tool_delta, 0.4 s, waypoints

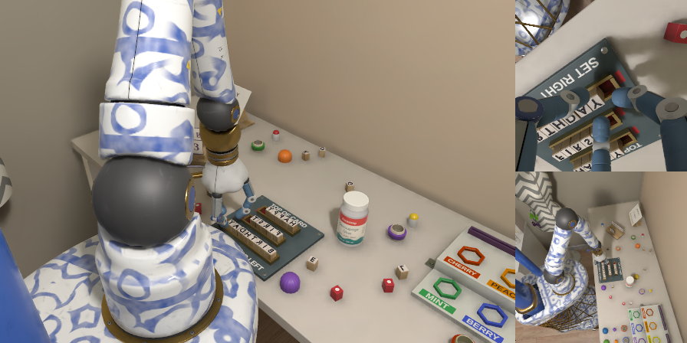R -60 580 690, 3 100 7, 34 -8 94, 26, tips 0 -21 147, 18 10 146, -18 11 147. Base. Camera 1361, 0 56 83, 100 0 0

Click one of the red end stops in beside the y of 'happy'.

R547520478504496562499t500500500i500500500m499500500 B500500500
